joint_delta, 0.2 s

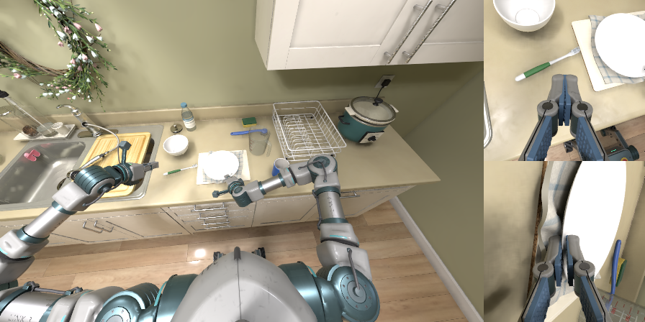R joints 90 20 -115 117 -163 68 13, 506 34 939, 76 29 -58, 54 21 81, 3. L joints 100 86 -86 128 -99 54 32, 481 322 1133, 68 -30 -67, -30 -95 12, 0. Torso joints 388. Base. Head -5 54. Camera 74 -3 1682, 58 -5 -81, -9 -100 0

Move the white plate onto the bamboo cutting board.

R513507511521492519500497 L500501500501500500500501 B500500500
